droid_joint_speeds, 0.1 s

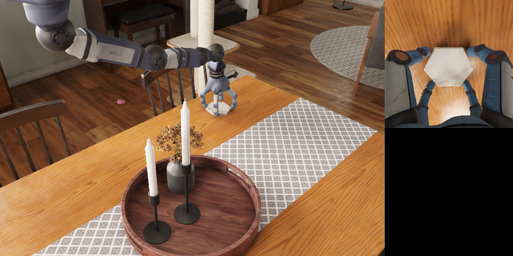R joints -56 58 31 -1 -82 135, 338 495 771, 6 10 -99, 19 -98 -8, 102, tips 0 -58 147, 58 0 147, 0 59 147, -59 0 147. Torso joints 445. Base. Camera 759 -761 1576, -33 75 -57, 92 40 0

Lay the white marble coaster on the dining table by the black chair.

[0.00, -0.05, 0.11, 0.02, 0.44, -0.01, 0.24, 0.000, 0.000, 0.000, 0.000, 0.000, 0.000, 0.000, 0.012, 0.000, 0.000, 0.000, 0.000, -0.001, 0.000, 0.000, 0.00]
